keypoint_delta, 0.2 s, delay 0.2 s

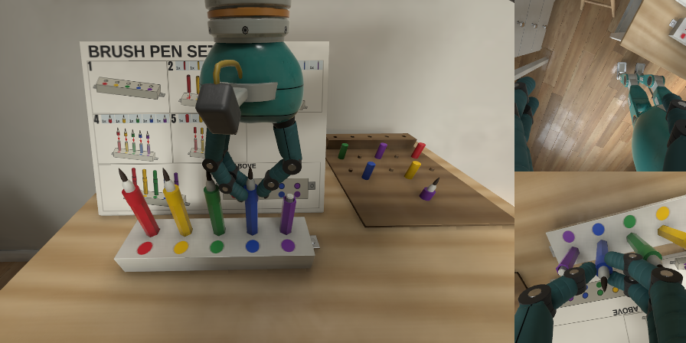R -5 152 176, 1 100 0, -99 1 17, 8, tips 0 -12 145, 12 13 146, -12 13 146. L -410 -140 -46, 0 100 0, 91 -1 41, 126, tips 0 75 145, 12 -74 147, -12 -74 147. Base. Head -24 37. Camera 278, 0 60 80, 100 0 0

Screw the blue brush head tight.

R499501500482500486518500512t500516492i500488495m500488495 L500500500 B500500500
